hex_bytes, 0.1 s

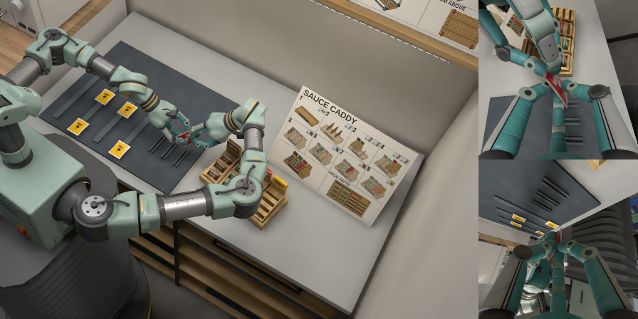R -19 1385 970, -68 72 10, -33 -18 -93, 0, tips 0 -10 147, 6 4 146, -6 4 146. L -50 1411 984, 67 69 -27, -24 -15 -96, 1, tips 0 13 146, 6 -2 146, -5 -2 146. Base. Camera 1575, 7 84 54, 100 -9 0

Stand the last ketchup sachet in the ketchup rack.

7F67FF7F4800800800FFF8008008008008008008008008008088097F3800800800F8880081580380D7F58037EE7F4803800800800
